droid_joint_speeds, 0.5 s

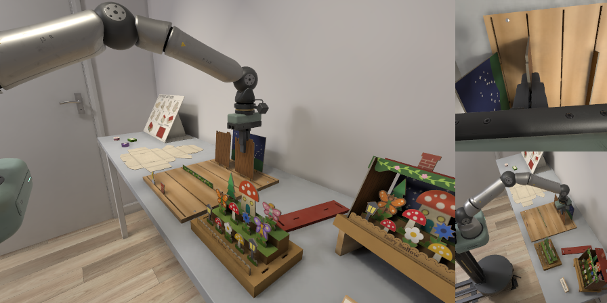R joints -8 61 -31 61 30 65 69, 710 -75 107, 0 0 -100, -100 0 0, 2. Torso joints 554. Base. Camera 251 -586 315, 58 76 -30, 80 -61 -1

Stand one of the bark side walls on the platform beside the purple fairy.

[0.05, -0.19, 0.00, 0.00, -0.10, 0.18, -0.18, 1.00, 0.000, 0.000, 0.000, 0.000]
